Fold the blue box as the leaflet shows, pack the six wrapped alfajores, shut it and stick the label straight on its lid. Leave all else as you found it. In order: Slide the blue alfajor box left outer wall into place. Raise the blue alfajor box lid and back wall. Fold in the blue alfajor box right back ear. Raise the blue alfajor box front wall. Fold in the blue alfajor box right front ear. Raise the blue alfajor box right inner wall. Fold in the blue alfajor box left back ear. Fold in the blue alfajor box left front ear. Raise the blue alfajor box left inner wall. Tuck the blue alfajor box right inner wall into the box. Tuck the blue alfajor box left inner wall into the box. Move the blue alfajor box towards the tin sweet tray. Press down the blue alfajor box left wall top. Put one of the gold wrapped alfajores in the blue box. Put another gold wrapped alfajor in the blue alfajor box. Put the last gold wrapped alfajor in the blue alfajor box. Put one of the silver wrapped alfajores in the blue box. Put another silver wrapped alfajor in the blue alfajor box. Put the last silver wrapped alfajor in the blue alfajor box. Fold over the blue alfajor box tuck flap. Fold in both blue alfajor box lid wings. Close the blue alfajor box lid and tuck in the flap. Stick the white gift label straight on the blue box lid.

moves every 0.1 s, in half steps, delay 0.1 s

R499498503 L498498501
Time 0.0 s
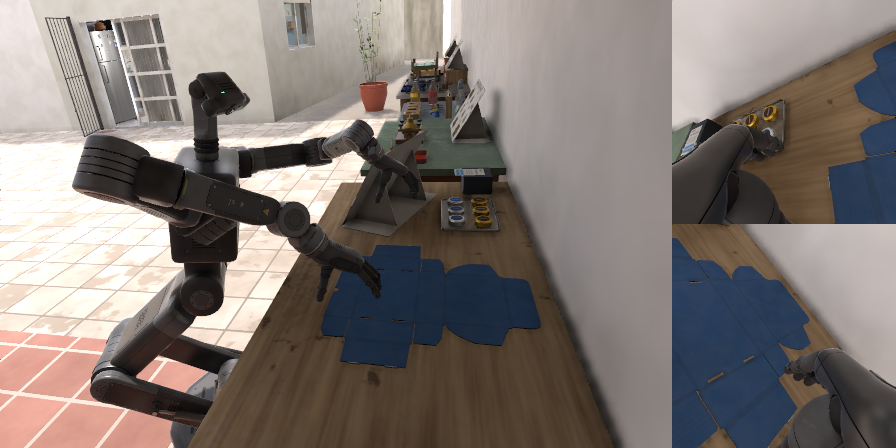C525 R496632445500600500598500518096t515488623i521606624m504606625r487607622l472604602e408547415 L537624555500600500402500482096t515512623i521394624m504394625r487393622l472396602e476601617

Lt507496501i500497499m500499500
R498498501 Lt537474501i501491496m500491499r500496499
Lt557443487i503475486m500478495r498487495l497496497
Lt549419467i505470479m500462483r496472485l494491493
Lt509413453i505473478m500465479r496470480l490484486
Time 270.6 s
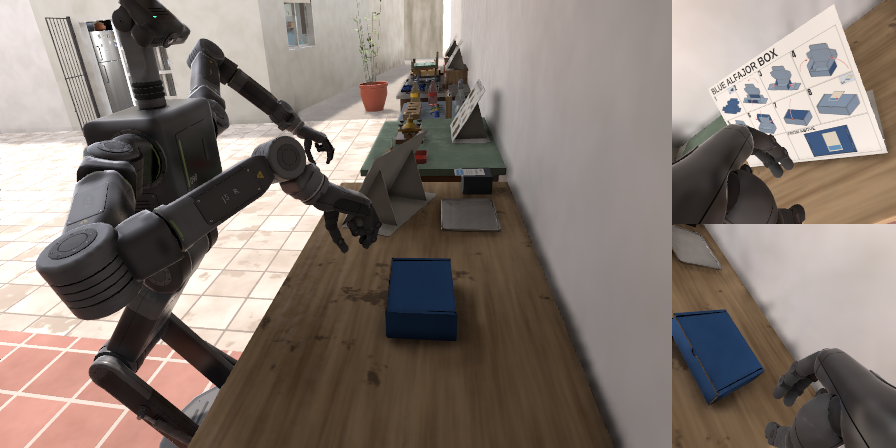C525 R502595430509600503595490531024t515527625i524566625m506566625r490540566l478539560e419566370 L478615637512599499401512509037t515479625i524427626m506427626r490460566l479461560e393519629

B499529484
L501502504 B499536481
B498541478
B498547475
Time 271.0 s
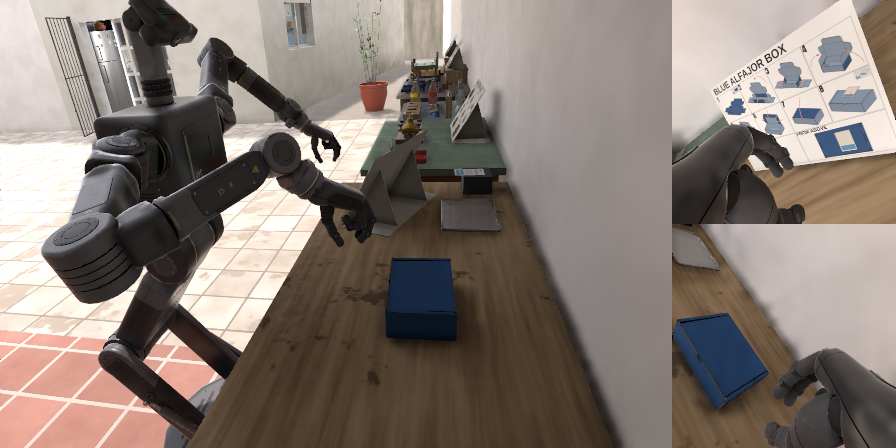C525 R500595437509600502596490527024t515527625i524566625m506566625r490540566l478539560e414566380 L485615645512599499402512513037t515479625i524427626m506427626r490460566l479461560e400519641

B498552472
B498556470
B498560468
B499562467
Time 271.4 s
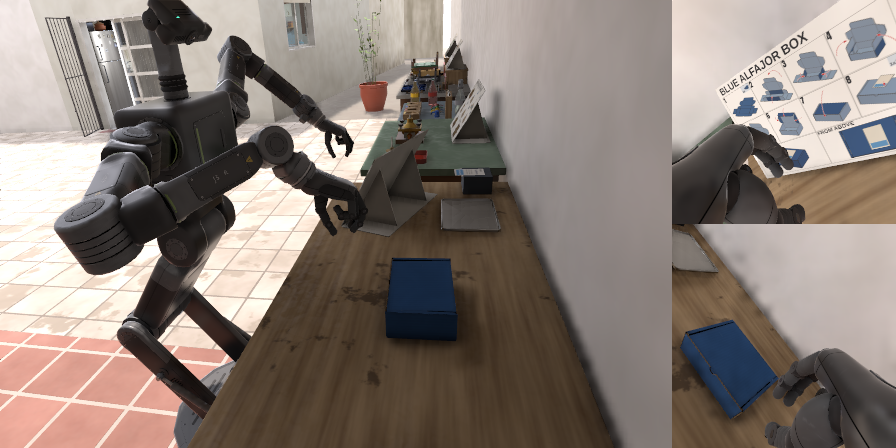C525 R497595450509600502598490519024t515527625i524566625m506566625r490540566l478539560e406566400 L498615658512599498403512521037t515479625i524427626m506427626r490460566l479461560e413519661

B499564466
B498565465
B498566465
B499566464
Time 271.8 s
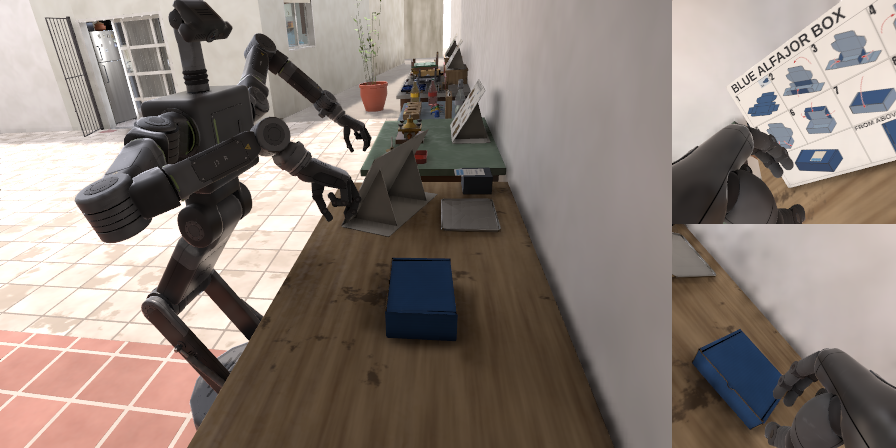C525 R495595468509600501599491510024t515527625i524566625m506566625r490540566l478539560e400566426 L516616674512599496405512530037t515479625i524427626m506427626r490460566l479461560e432519685

B499565465
B498564466
B498561467
B499558468
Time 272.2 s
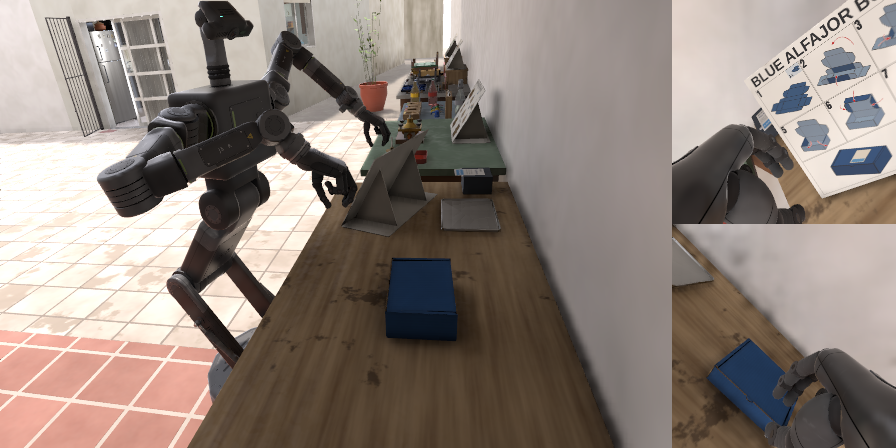C525 R494595485509600499600491499024t515527625i524566625m506566625r490540566l478539560e395566453 L537616689511599495409512540037t515479625i524427626m506427626r490460566l479461560e454519707

B499554471
B498551473
B498546475
B498539479
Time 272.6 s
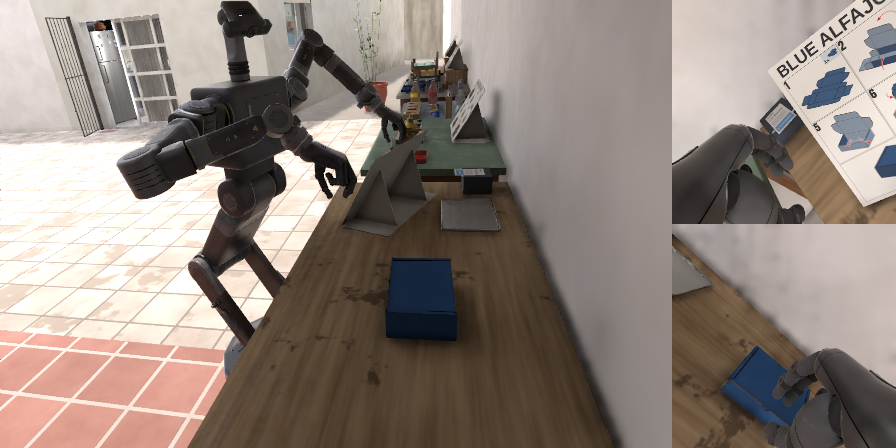C525 R495595499509600499599491491024t515527625i524566625m506566625r490540566l478539560e393566477 L555616698511599494413512548037t515479625i524427626m506427626r490460566l479461560e474519725

B499534482
R498500494 B499528485
B499521488
B499515492
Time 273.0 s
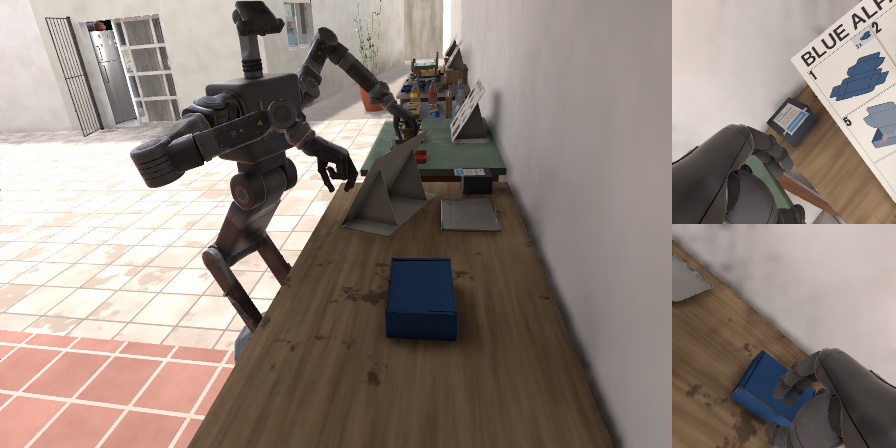C525 R496595509509600498598491485024t515527625i524566625m506566625r490540566l478539560e393566492 L567616704510599493416512552037t515479625i524427626m506427626r490460566l479461560e488519735

hold
hold
hold
hold
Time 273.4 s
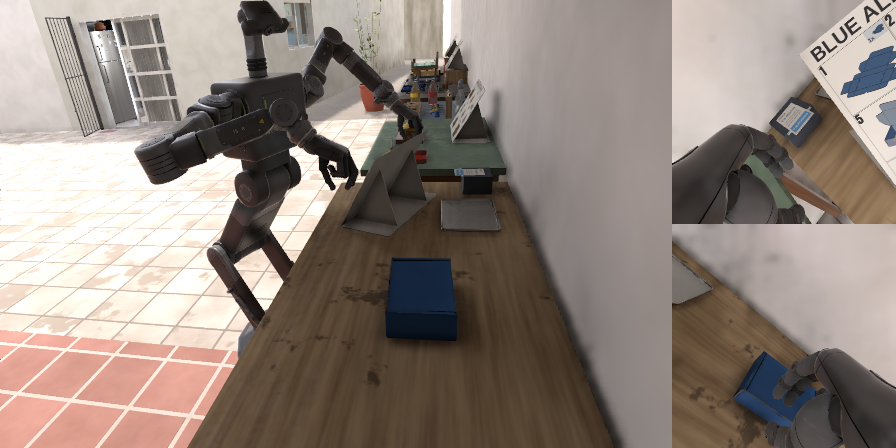C525 R496595511509600498598491484024t515527625i524566625m506566625r490540566l478539560e393566495 L571616706510599493416512553037t515479625i524427626m506427626r490460566l479461560e491519737

hold
hold
hold
hold
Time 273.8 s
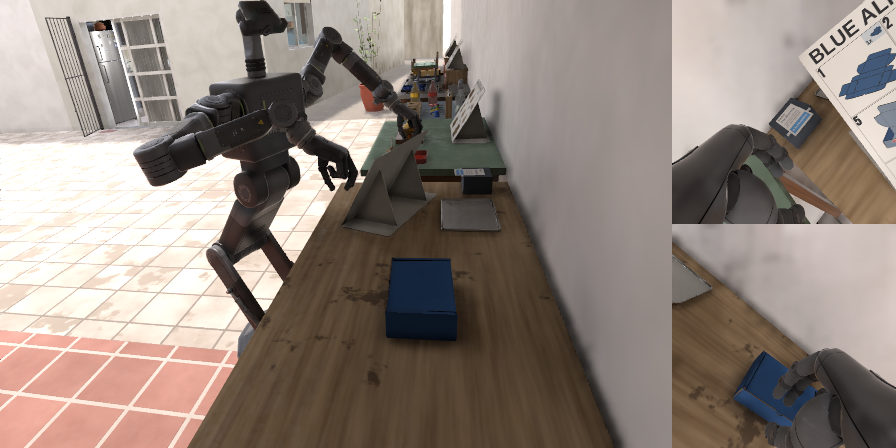C525 R496595511509600498598491484024t515527625i524566625m506566625r490540566l478539560e393566495 L570616705510599493416512554037t515479625i524427626m506427626r490460566l479461560e491519737

hold
hold
E508500
E530498
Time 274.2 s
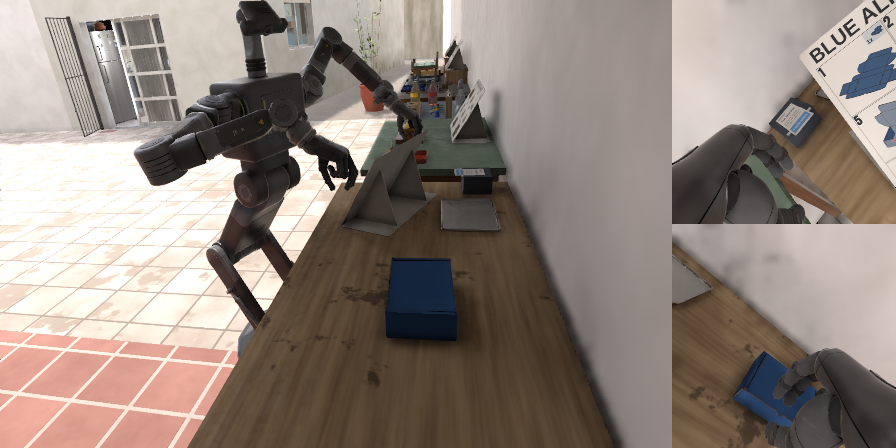C525 R496595511509600498598491484024t515527625i524566625m506566625r490540566l478539560e393566495 L570616705510599493416512553037t515479625i524427626m506427626r490460566l479461560e491519737

E563496
E597494
E625492
E644491
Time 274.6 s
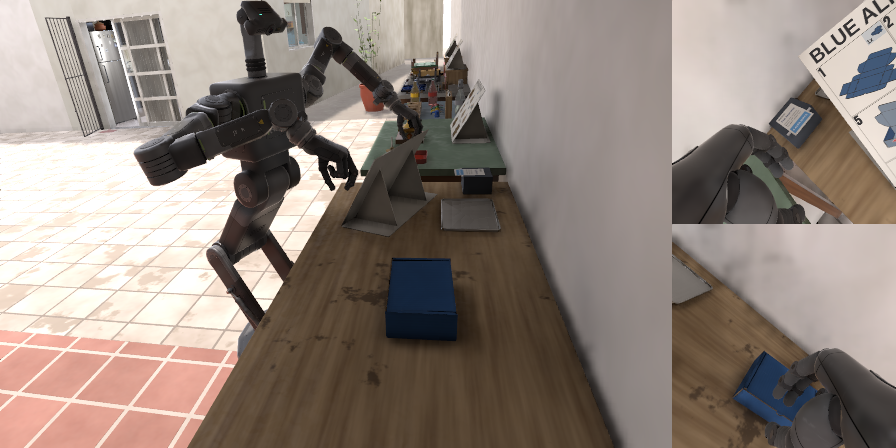C525 R496595511509600498598491484024t515527625i524566625m506566625r490540566l478539560e393566495 L570616705510599493416512553037t515479625i524427626m506427626r490460566l479461560e491519737

E650490
E644491
E625492
E596494
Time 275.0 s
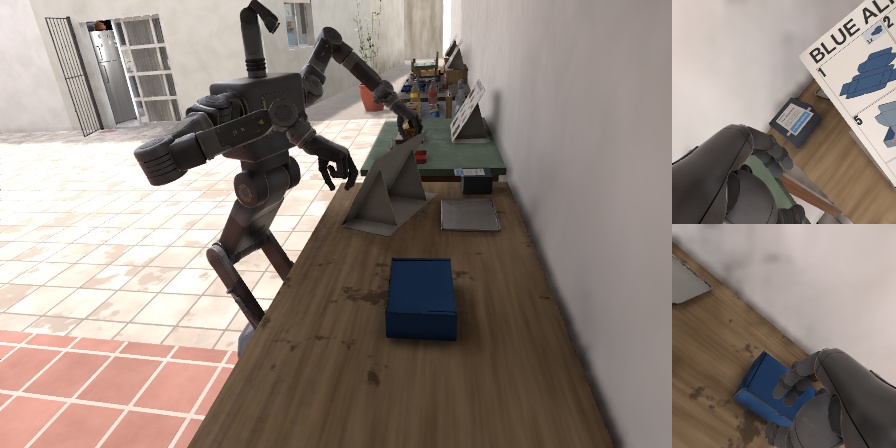C525 R496595511509600498598491484024t515527625i524566625m506566625r490540566l478539560e393566495 L570616705510599493416512553037t515479625i524427626m506427626r490460566l479461560e491519737

E560496
hold
hold
hold
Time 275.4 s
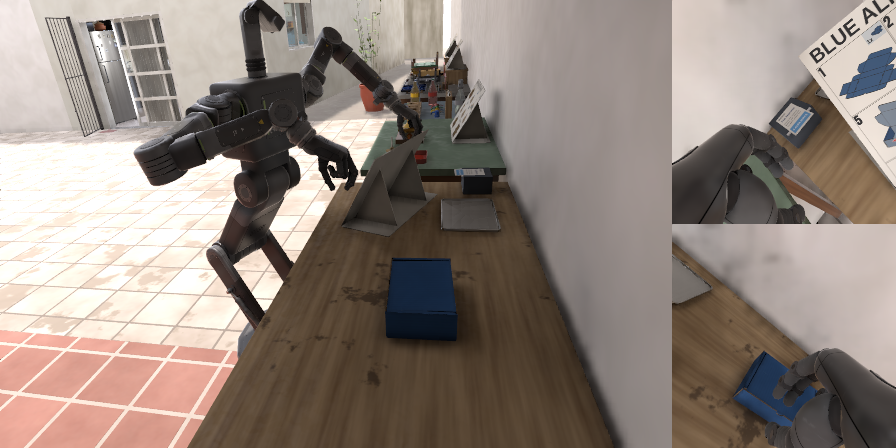C525 R496595511509600498598491484024t515527625i524566625m506566625r490540566l478539560e393566495 L570616705510599493416512553037t515479625i524427626m506427626r490460566l479461560e491519737

hold
hold
hold
L530510511495506493500
L559522522490512485500
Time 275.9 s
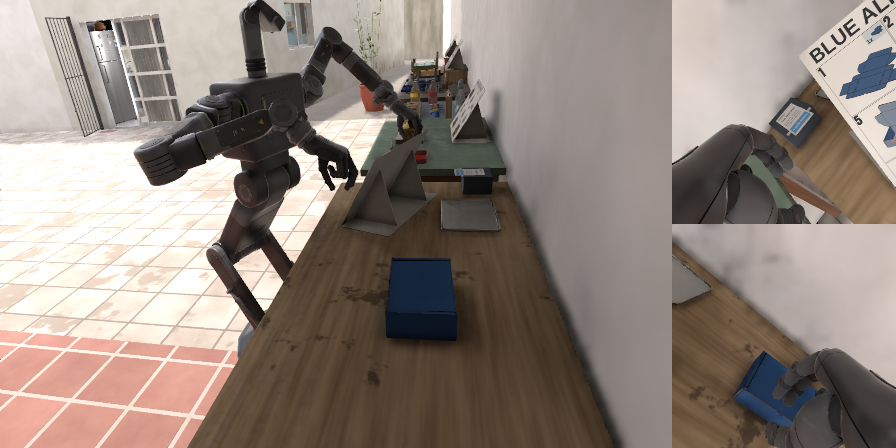C525 R496595511509600498598491484024t515527625i524566625m506566625r490540566l478539560e393566495 L570616705510599493417512554037t515479625i524427626m506427626r490460566l479461560e491519737

L576530522486516479500
L570530512484518478500
L564528500483518477500
L557526487480520478500
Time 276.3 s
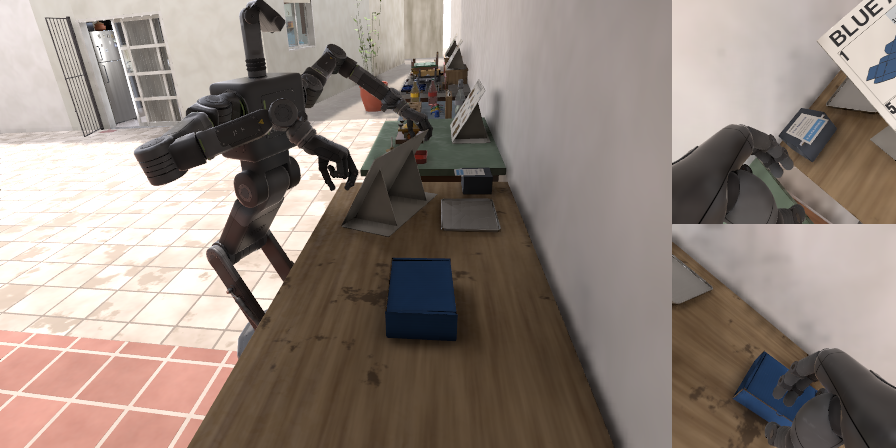C525 R496595511509600498598491484024t515527625i524566625m506566625r490540566l478539560e393566495 L584621709522596482425529560037t515479625i524427626m506427626r490460566l479461560e495536743

L548524469478522477500
L541524454478522477500
L535526444478520477500
L532528440477516479500
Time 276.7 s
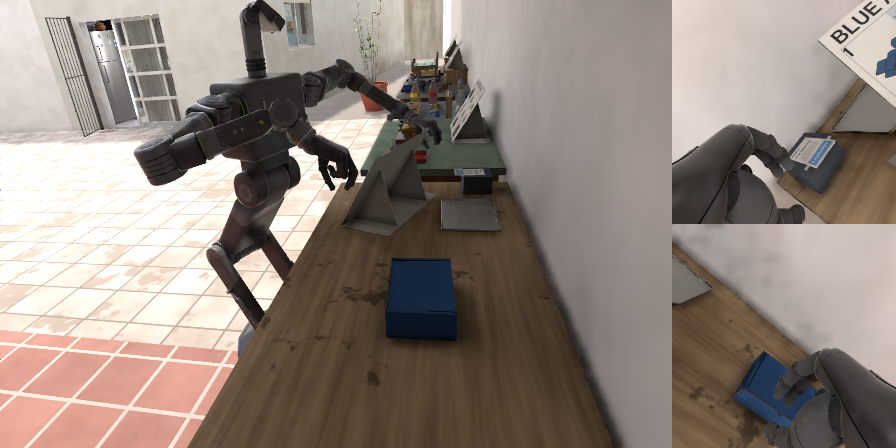C525 R496595511509600498598491484024t515527625i524566625m506566625r490540566l478539560e393566495 L594626702532588464440548564037t515479625i524427626m506427626r490460566l479461560e502551742

L531532442477510479500
L531532446478506482500
L528536447480504483500
L525538448482504483500
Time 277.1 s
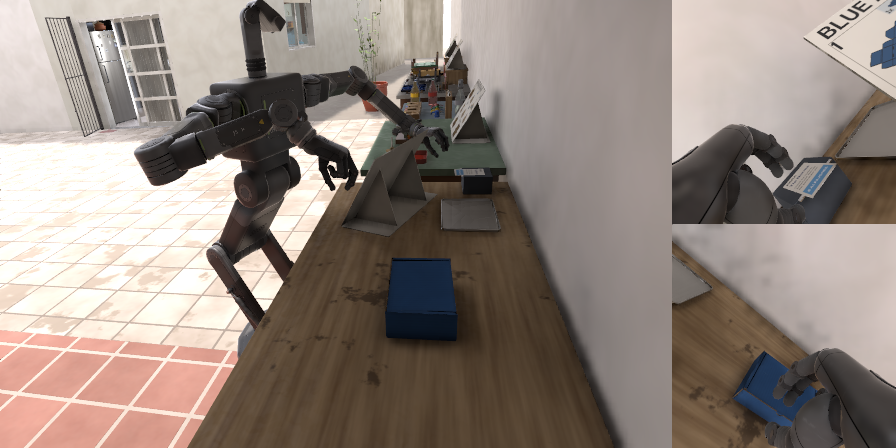C525 R496595511509600498598491484024t515527625i524566625m506566625r490540566l478539560e393566495 L600632691540576449452565560037t515479625i524427626m506427626r490460566l479461560e515559735

L522542446482502483500e561548442
L520540450482500486500
L511528467489500492500
hold
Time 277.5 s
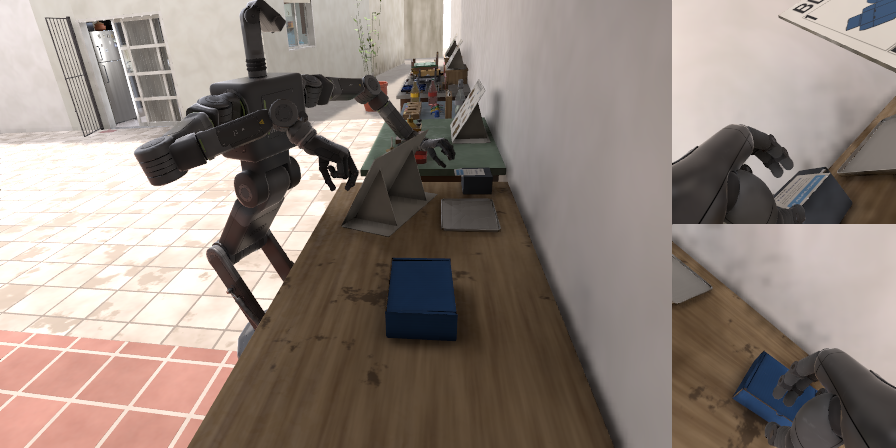C525 R496595511509600498598491484024t515527625i524566625m506566625r490540566l478539560e393566495 L605640681546565440460576552037t515479625i524427626m506427626r490460566l479461560e527567724

L499498497
hold
hold
hold
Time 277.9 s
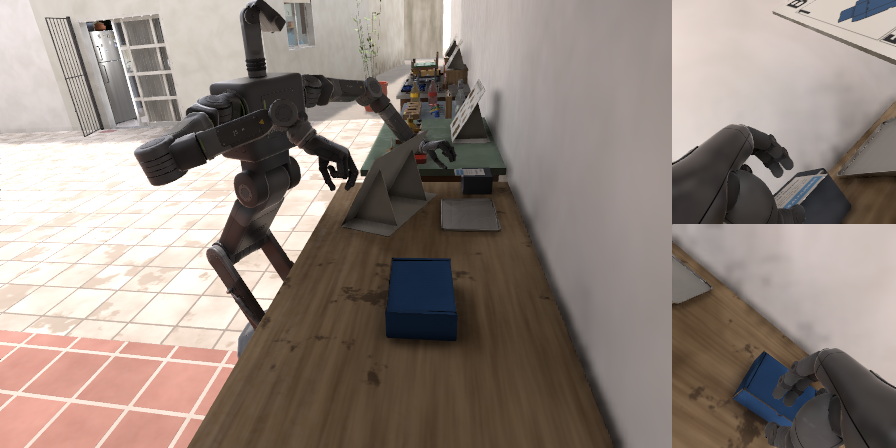C525 R496595511509600498598491484024t515527625i524566625m506566625r490540566l478539560e393566495 L605641680547564439461577551037t515479625i524427626m506427626r490460566l479461560e529569722

hold
L500496500
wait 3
L505514491496500498500t500499500i500501500
L512528482495500497500t500497500i500503500m500502500
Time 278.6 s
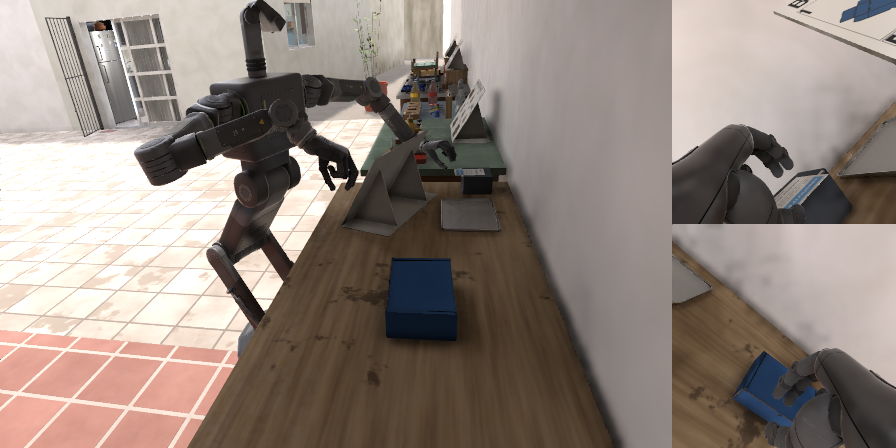C525 R496595511509600498598491484024t515527625i524566625m506566625r490540566l478539560e393566495 L605640680546564439461577551037t515479625i524427626m506427626r490460566l479461560e529569722

L517534473t500495499m500503499
L519524472499500497500t500498500i500503500
L519514474t500498500
L517506473t500494499i500503499m500503499r500500499l500500499
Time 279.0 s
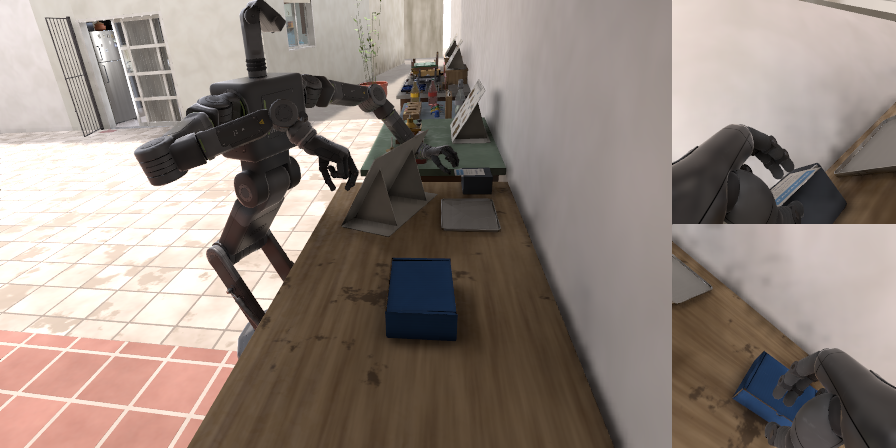C525 R496595511509600498598491484024t515527625i524566625m506566625r490540566l478539560e393566495 L609646676547562437462578549030t515476624i524430626m506430625r490460566l479461560e532576716

L515500476t500496500i500505500m500504500r500500501l500501500
L513498480t500497500l500500501
L508498489m500503501r500500501l500500501
Lt500497499i500502499m500501500r500500499l500500499
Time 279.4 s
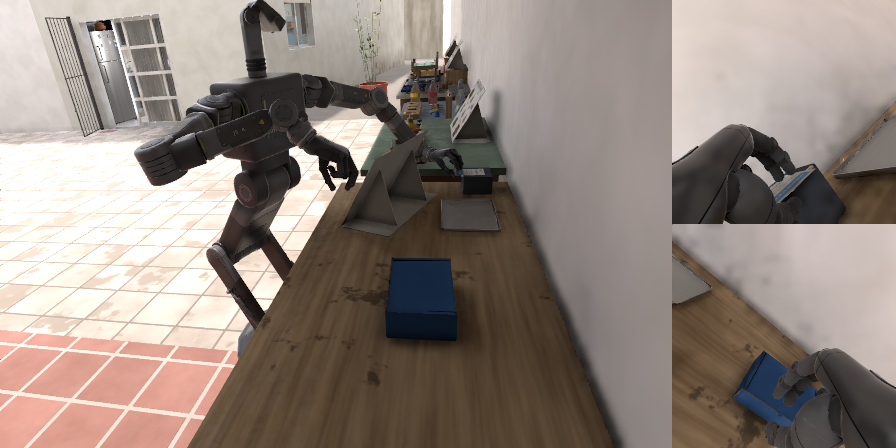C525 R496595511509600498598491484024t515527625i524566625m506566625r490540566l478539560e393566495 L612647672547562437463579549022t515472624i524434626m506433625r490460566l479461560e534579713

L499498497t500499500i500501500m500501500r500500499l500500499
Lt500498500i500502500m500501500
Lt500494499i500504499m500503499r500500498l500499498
Lt500498500i500504500m500504500r500500501l500500501
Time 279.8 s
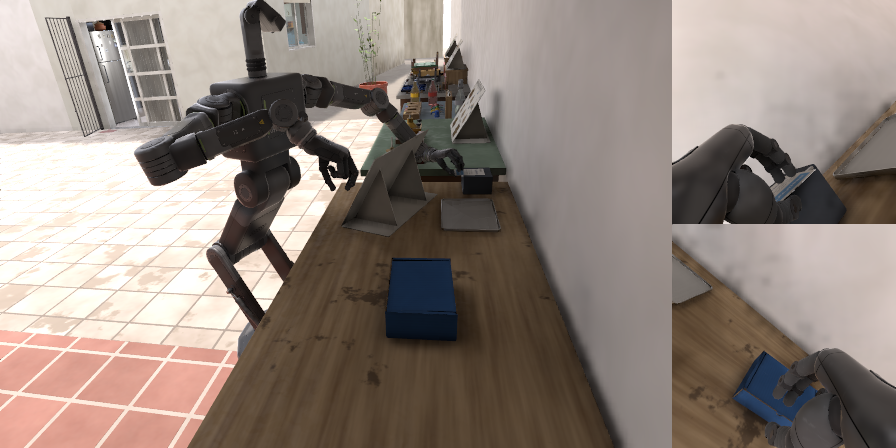C525 R496595511509600498598491484024t515527625i524566625m506566625r490540566l478539560e393566495 L612647671548562438463579549018t515469624i524437625m506435625r490460566l478461559e534579712

Lt500498500i500504500m500504500r500500501
Lt500499501m500503501
Li500504500m500504500
Lt500497500i500504500m500505500
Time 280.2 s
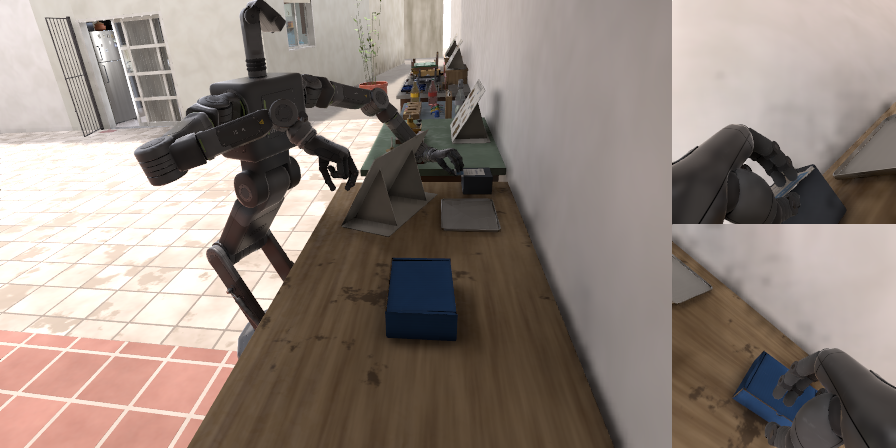C525 R496595511509600498598491484024t515527625i524566625m506566625r490540566l478539560e393566495 L612647671548562438463579549010t515466624i524442625m506440625r490460566l478461560e534579712

Lt500496500i500504500m500505500
Lt500496500i500505500m500505500
Lt500496500i500499500m500505500
Lt500497499i499502499m500502499
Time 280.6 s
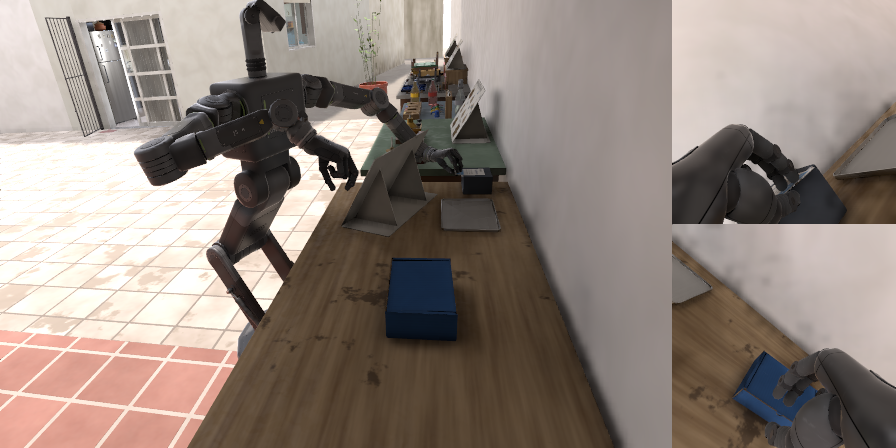C525 R496595511509600498598491484024t515527625i524566625m506566625r490540566l478539560e393566495 L612647671548562437463579549005t515465625i524445626m506445626r490460566l478461560e534579712

L499498497500500500500t501491497i499505498m500504497r500500498l501500498
L499500497r500500497l501500497
Lt501491497i499506498m499505497
Li498507498m499505498r500500497l500500497
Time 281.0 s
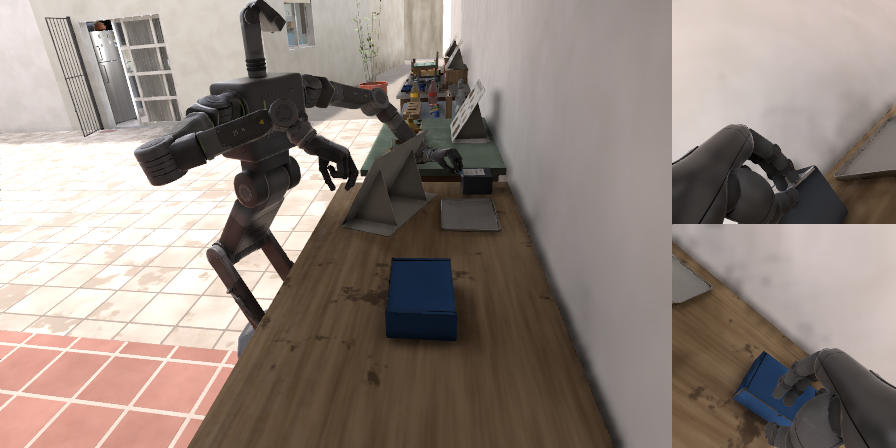C525 R496595511509600498598491484024t515527625i524566625m506566625r490540566l478539560e393566495 L612647671548561437463579549002t516462624i524445626m507445625r490460564l479461558e534579712

Lt501491497m499506498r500500497
Lt500491497i498507497l500500498
Lt500491497i499507497r500500497l501499498
Lt501489497i499508497m500506498l501499498
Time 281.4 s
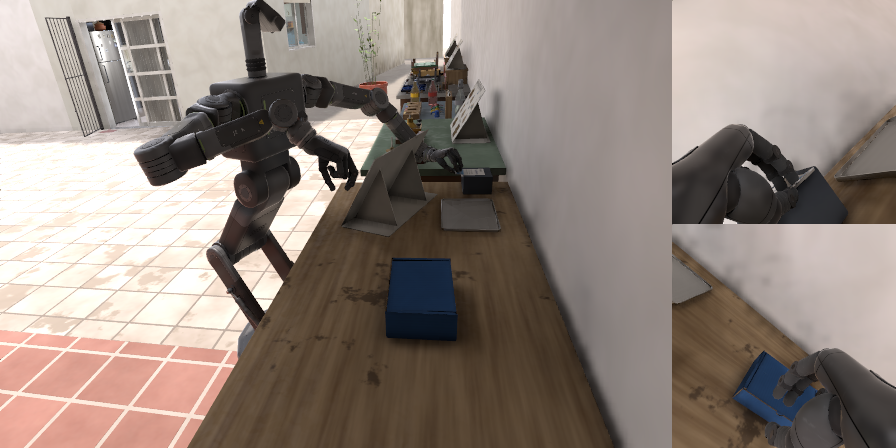C525 R496595511509600498598491484024t515527625i524566625m506566625r490540566l478539560e393566495 L612646671548561437463579549000t515461623i523446625m506446625r491460561l479461555e534579712

L498502499r500499497l500499498
L497498501500500500500
L495486502496500498500
L493472505495500497500t500490496r499499498l500499499
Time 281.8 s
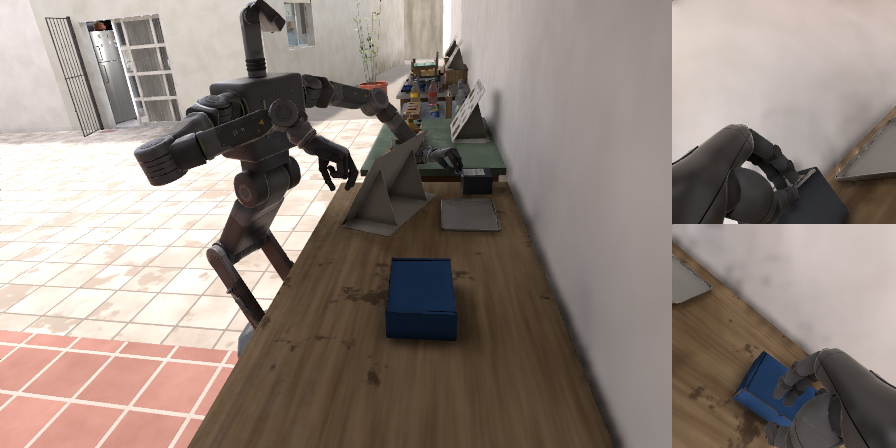C525 R496595511509600498598491484024t515527625i524566625m506566625r490540566l478539560e393566495 L613646671548561437463580548000t516460624i524446625m506447625r491459558l479460553e534579712

L488458510492500494500
L488446514492500494500m500503498r499499499l500499499
L484436517492500494500r500498499l500499499
L482428520492500494500
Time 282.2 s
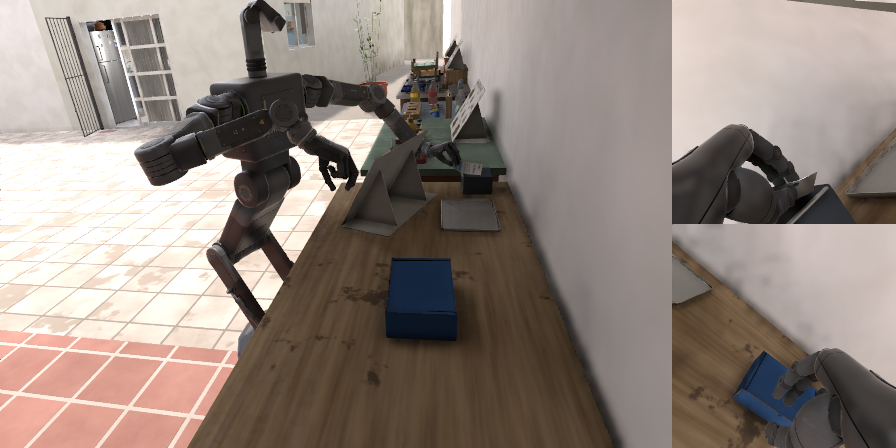C525 R496595511509600498598491484024t515527625i524566625m506566625r490540566l478539560e393566495 L611638673550556434466583544000t515459623i524448625m506448625r490458556l478459552e532575716

L480432521494500494500
L478444525494500494500
L477464531494494494500
L476486537492488494500
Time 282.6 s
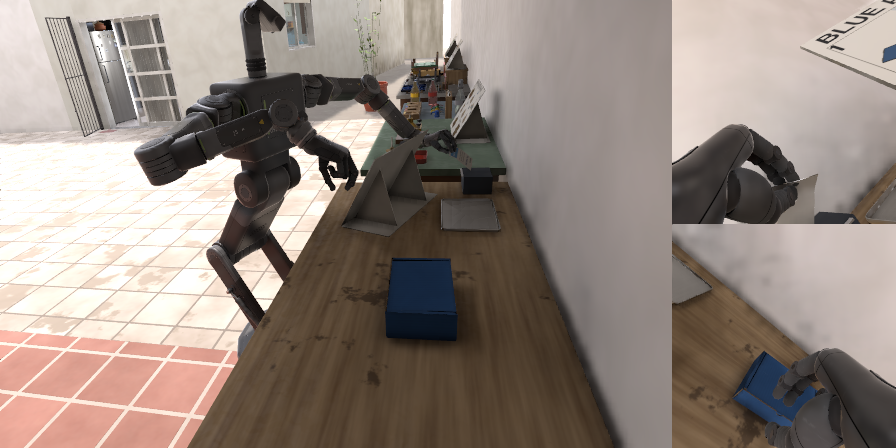C525 R496595511509600498598491484024t515527625i524566625m506566625r490540566l478539560e393566495 L607626678553551432469586540000t515459623i524448625m506448625r490457556l478458551e527567725

L473502542494480494500
L468506547494476494500
L465502549496480498500
L459498551498490499500
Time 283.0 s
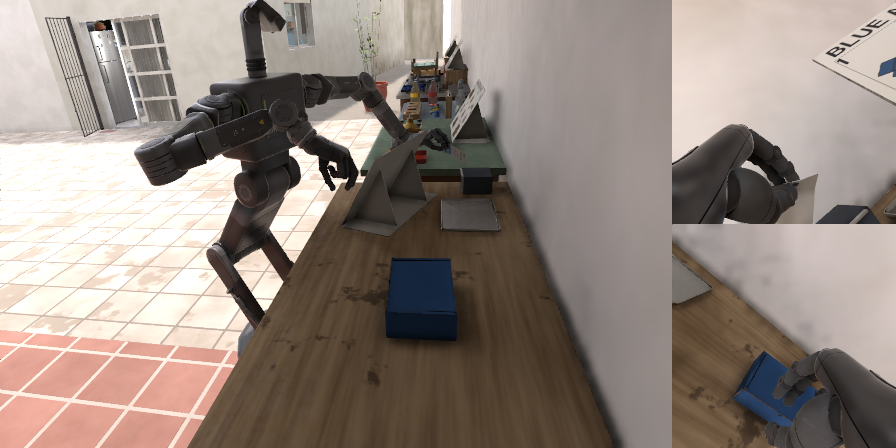C525 R496595511509600498598491484024t515527625i524566625m506566625r490540566l478539560e393566495 L602626687564546438467589532000t515459623i524448625m506448625r490457556l478458551e523565729

L457492552
L450490551
L445486552
L441482552500502500500
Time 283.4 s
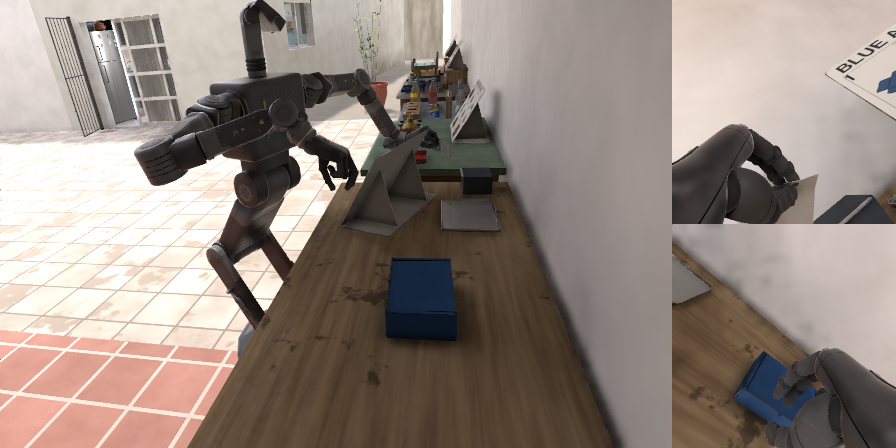C525 R496595511509600498598491484024t515527625i524566625m506566625r490540566l478539560e393566495 L593625697565546440466589531000t515459623i524448625m506448625r490457556l478458551e518561733

L435476554
L428472555500502500500e458466528
L423470556500502500500e455464526
L420466557500504500500e450466526
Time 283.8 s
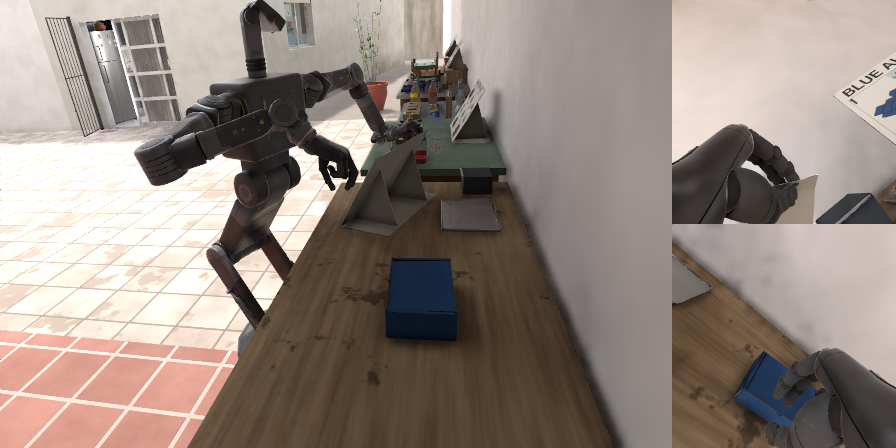C525 R496595511509600498598491484024t515527625i524566625m506566625r490540566l478539560e393566495 L580621708565546439467589532000t515459623i524448625m506448625r490457556l478458551e511554738

L413462558e450456521
L408460558502504501500e452456518
L405458558502504501500e454456514
L411458552501506503500i498507497m499505498
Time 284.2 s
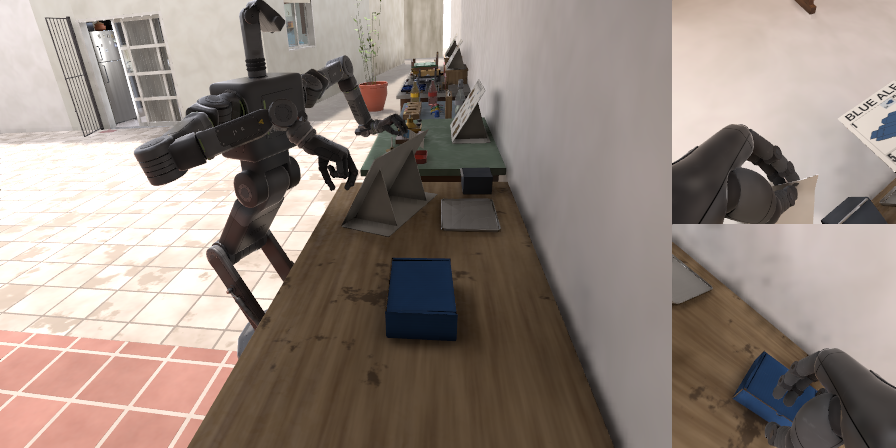C525 R496595511509600498598491484024t515527625i524566625m506566625r490540566l478539560e393566495 L563614720563547438467589533000t515459623i524448625m506448625r490457556l478458551e501546742

L441468534
L476486512
hold
hold
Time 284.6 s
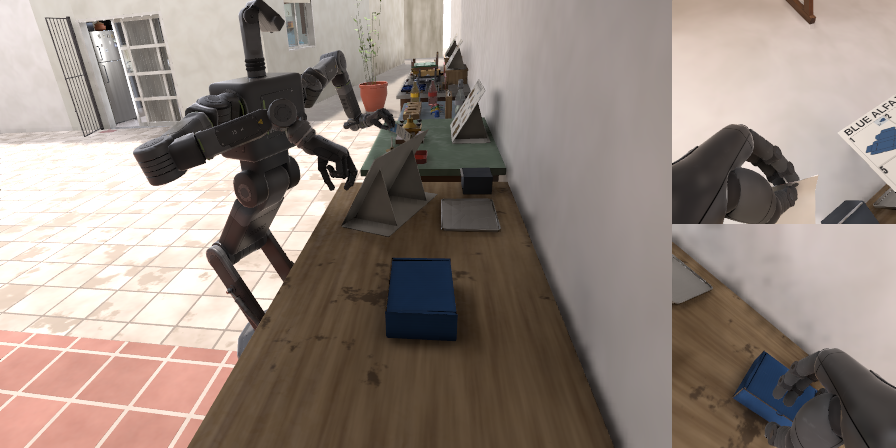C525 R496595511509600498598491484024t515527625i524566625m506566625r490540566l478539560e393566495 L553609726562547437467588533000t515459623i524449625m506448625r490457556l478458551e495540744

hold
hold
hold
B500496502
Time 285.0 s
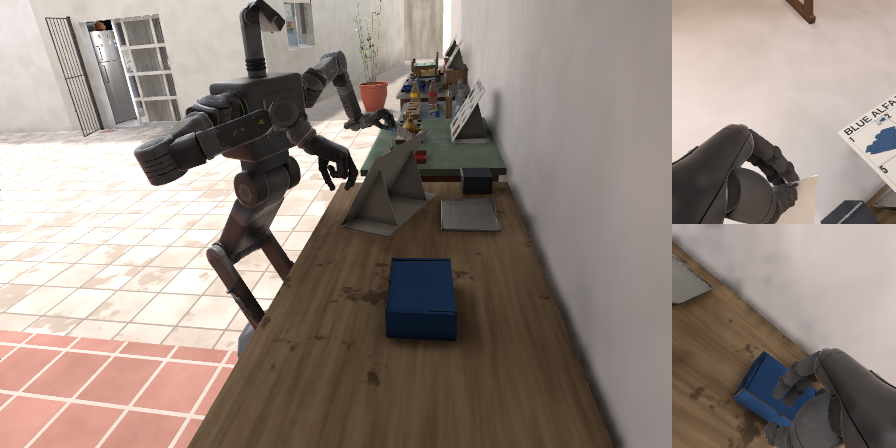C525 R496595511509600498598491484024t515527625i524566625m506566625r490540566l478539560e393566495 L553609726562547437467588533000t515459623i524449625m506448625r490457556l478458551e496541744

B501489505
B503481510
L496494491501500498500 B504473513
B504465517
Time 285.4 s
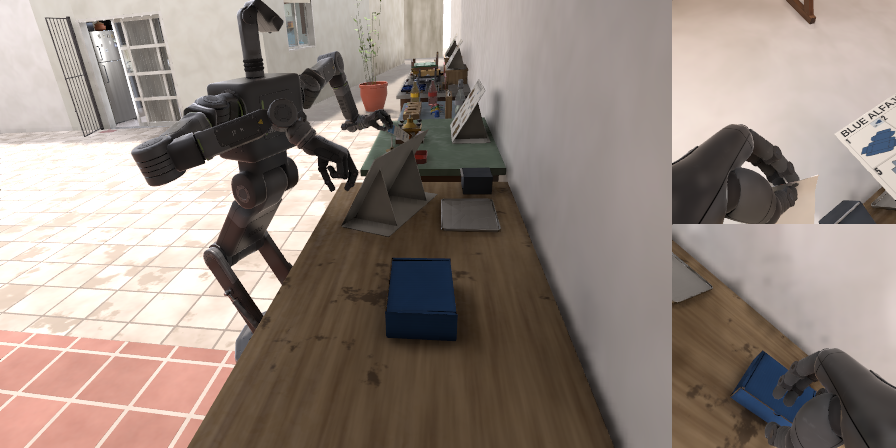C525 R496594508509600498599491486024t515527625i524566625m506566625r490540566l478539560e393566491 L549610724563547438466588533000t515459623i524449625m506448625r490457556l478458551e492540741

B505457520
B506451524
B508445527
B508441530
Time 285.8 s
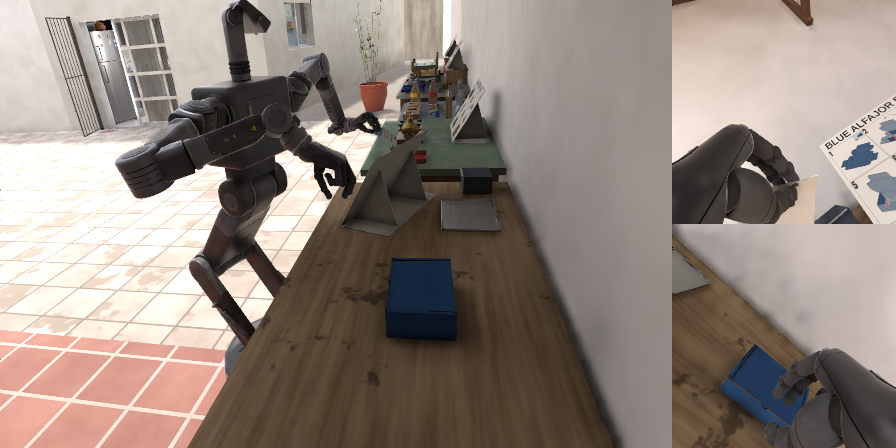C525 R494595495509600499599491492024t515527625i524566625m506566625r490540566l478539560e393566474 L533609714567547442465588531000t515459623i524449625m506448625r490457556l478458551e477540729

B509437531
B509433532
B510431533
B510429535
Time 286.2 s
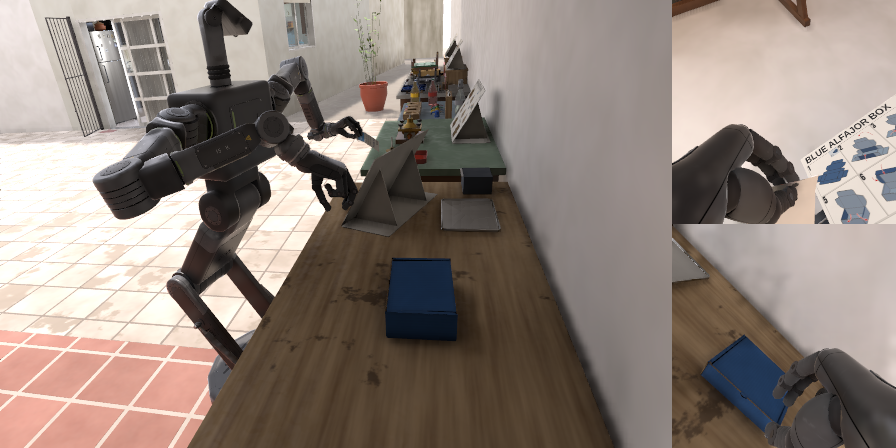C525 R494595476509600500600491501024t515527625i524566625m506566625r490540566l478539560e395566447 L513609698572547448462588527000t515459623i524449625m506448625r490457556l478458551e456541708

B511429536
B511428535
B510430534
B509433533
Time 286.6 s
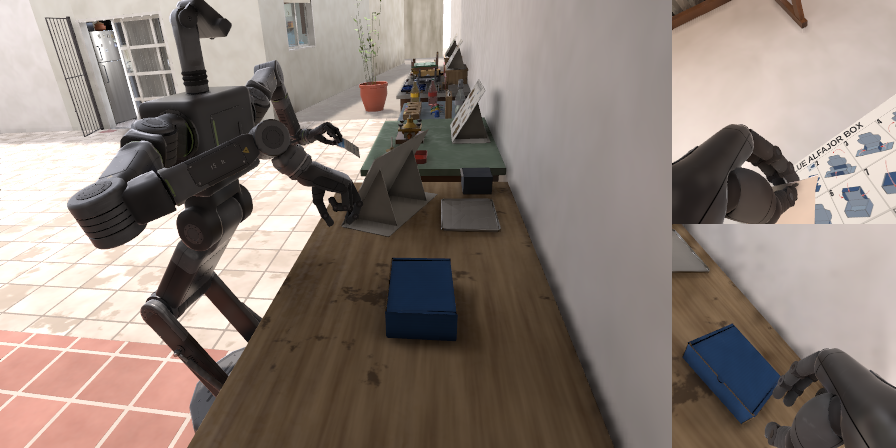C525 R496595456509600501599491511024t515527625i524566625m506566625r490540566l478539560e401566417 L492609678577547456460588523000t515459623i524449625m506448625r490457556l478458551e434541683

B509435532
B509439530
B508444528
B507450525
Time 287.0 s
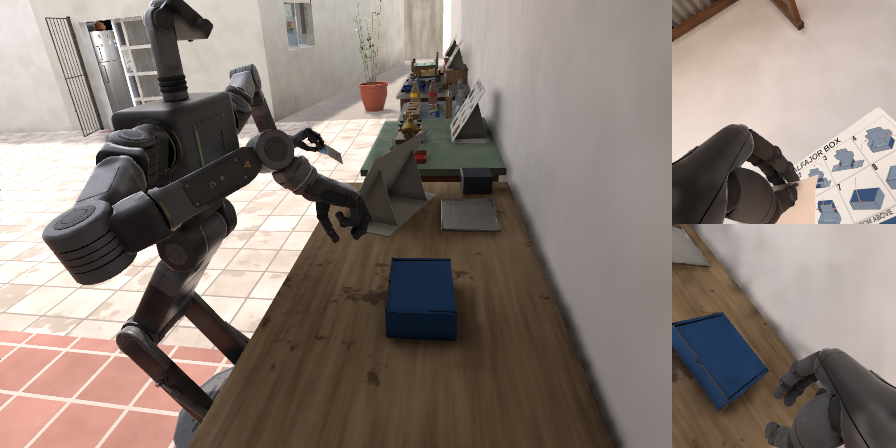C525 R499595438509600502597490520024t515527625i524566625m506566625r490540566l478539560e408566390 L475609659581547463458588520000t515459623i524449625m506448625r490457556l478458551e417541658

B505456521
B504463518
B504470515
B503478511
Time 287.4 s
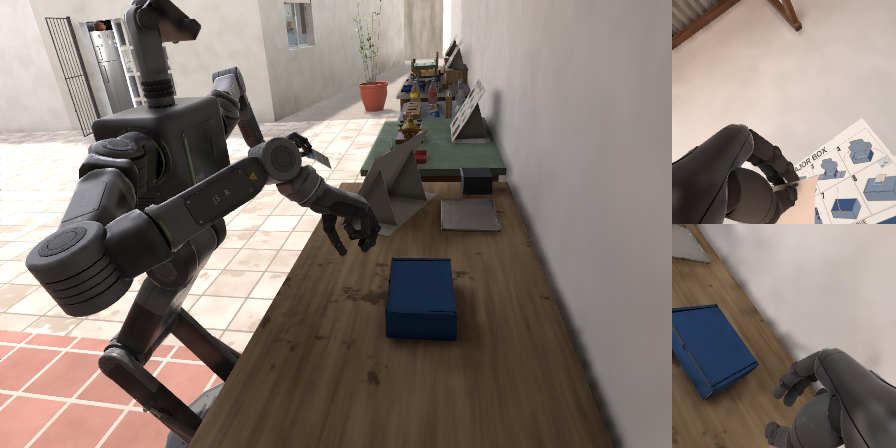C525 R502595426509600502596490526024t515527625i524566625m506566625r490540566l478539560e414566371 L464609645583547468457588517000t515459623i524449625m506448625r490457556l478458551e406541639

B502487506
B501495502
hold
hold
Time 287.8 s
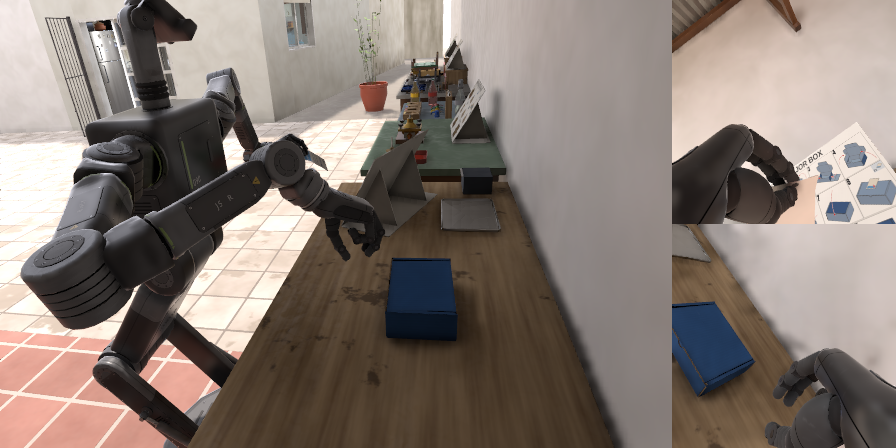C525 R503595423509600503596491527024t515527625i524566625m506566625r490540566l478539560e417566365 L462609641583547470456588516000t515459623i524449625m506448625r490457556l478458551e403541633

hold
hold
hold
hold
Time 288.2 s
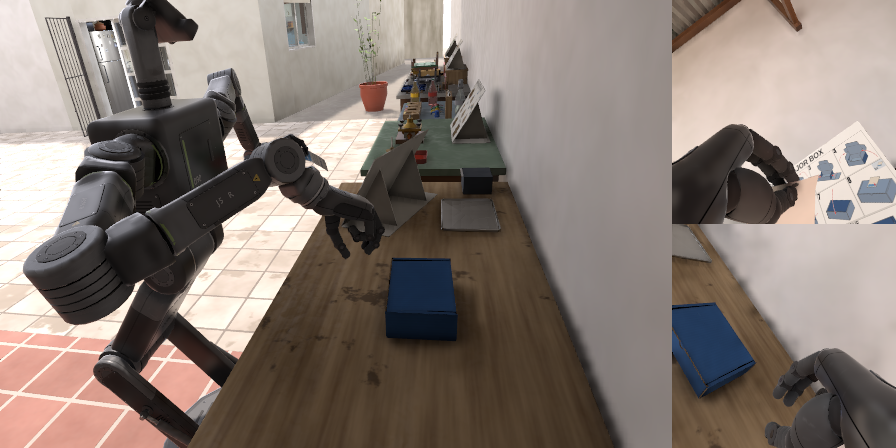C525 R503595423509600502596491527024t515527625i524566625m506566625r490540566l478539560e417566365 L462609642583547469456588516000t515459623i524449625m506448625r490457556l478458551e403541633

hold
hold
E498500
E484502
